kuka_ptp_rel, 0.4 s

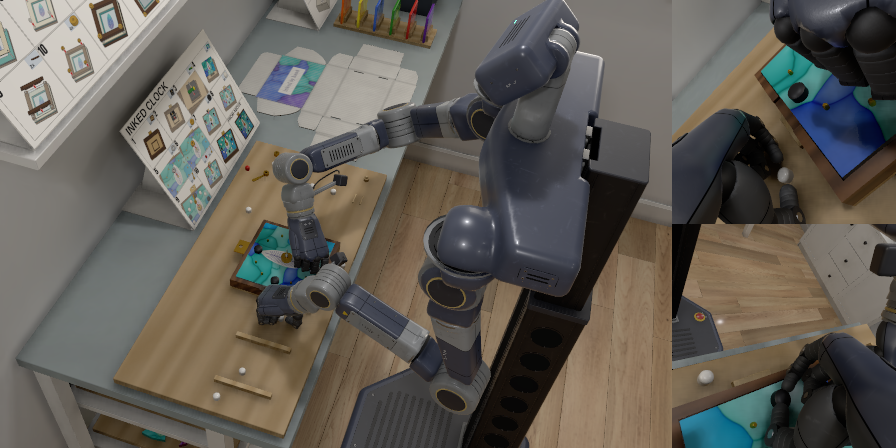R joints 24 52 -80 80 87 -84 -80, 379 0 54, 0 1 -100, -64 77 0, 6, tips 18 32 107, 19 60 108, 7 45 63, -10 43 56, -22 42 51. L joints -9 -8 -2 112 -1 -67 1, 410 131 20, 0 0 -100, -98 18 0, 13, tips 17 -27 106, 17 -66 107, 6 -43 74, -10 -40 66, -21 -39 60. Torso joints 608. Base. Camera 95 982 1330, 16 -65 -74, -95 -30 6

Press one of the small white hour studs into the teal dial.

R: PTP_REL {A1 0.00, A2 -0.63, A3 -0.26, A4 -0.86, A5 -0.43, A6 0.41, A7 -0.94}
R: GRIP(0.0)
R: SET_thumb({thumb_x 0.0, thumb_y 1.0, thumb_z 0.0})
R: SET_index({index_x 0.0, index_y -1.0, index_z 0.0})
L: PTP_REL {A1 0.02, A2 0.12, A3 0.03, A4 -0.09, A5 0.05, A6 -0.06, A7 -0.04}
L: GRIP(4.5)
L: SET_index({index_x 1.5, index_y 4.6, index_z 0.2})
